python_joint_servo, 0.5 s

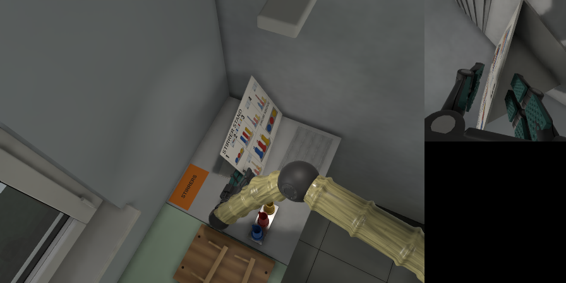R joints 90 12 24 69 73 96 124, 826 -408 107, 4 -98 -20, 86 13 -49, 47. Torso joints 802. Base. Camera 528 32 1467, 33 -34 -88, -86 -49 -13
arm.servo_j([1.563, 0.203, 0.416, 1.203, 1.270, 1.678, 2.163])
arm.gripper.move(0.047)
torso.move(0.802)
base.move(0.000, 0.000, 0.000)

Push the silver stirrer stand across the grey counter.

arm.servo_j([1.667, 0.209, 0.444, 1.429, 1.223, 1.658, 2.282])
